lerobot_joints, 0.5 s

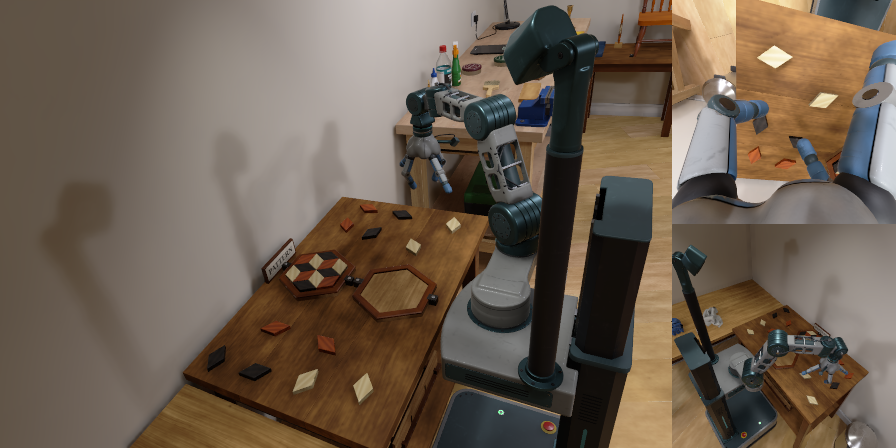R joints 92 -54 19 84 -13 78 -80, 387 -391 188, 1 5 -100, 57 82 5, 62, tips 0 -41 158, 125 0 138, 0 40 158, -125 0 138. Torso joints 550. Base. Camera -120 911 968, 47 -70 -54, -87 -47 -16
{"j1.pos": 91.9, "j2.pos": -53.6, "j3.pos": 19.2, "j4.pos": 83.6, "j5.pos": -13.1, "j6.pos": 78.1, "j7.pos": -80.5, "grip.pos": 39, "thumb_x.pos": 0.0, "thumb_y.pos": -40.5, "thumb_z.pos": 157.7, "index_x.pos": 124.5, "index_y.pos": 0.0, "index_z.pos": 137.6, "middle_x.pos": 0.0, "middle_y.pos": 40.2, "middle_z.pos": 157.6, "ring_x.pos": -124.6, "ring_y.pos": 0.0, "ring_z.pos": 137.6, "t1.pos": 549.9, "forward.pos": 0.0, "left.pos": 0.0, "turn_left.pos": 0.0}

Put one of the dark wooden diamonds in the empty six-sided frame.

{"j1.pos": 87.4, "j2.pos": -54.7, "j3.pos": 24.3, "j4.pos": 81.5, "j5.pos": -0.4, "j6.pos": 74.3, "j7.pos": -79.8, "grip.pos": 38, "thumb_x.pos": 0.0, "thumb_y.pos": -40.7, "thumb_z.pos": 158.0, "index_x.pos": 124.4, "index_y.pos": 0.0, "index_z.pos": 137.6, "middle_x.pos": 0.0, "middle_y.pos": 40.1, "middle_z.pos": 157.8, "ring_x.pos": -124.5, "ring_y.pos": 0.0, "ring_z.pos": 137.6, "t1.pos": 549.9, "forward.pos": 0.1, "left.pos": 0.0, "turn_left.pos": 0.0}
